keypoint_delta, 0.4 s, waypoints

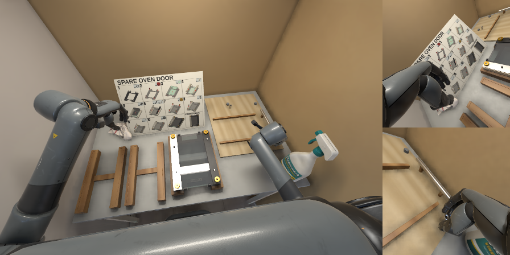R 394 654 361, 0 100 0, 88 0 47, 22, tips 17 27 124, 25 66 125, 6 66 125, -13 40 67. L -281 461 343, 0 100 0, -30 0 -95, 25, tips 17 -26 123, 25 -68 124, 6 -68 124, -13 -41 67. Base. Camera 658, 0 82 57, 100 0 0

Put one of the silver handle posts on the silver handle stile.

R500500500510500506489500495t500505500i499492499m500495500r500500499 L500500500499500496501500504t499500500i500500500m500499500r500500500 B500500500
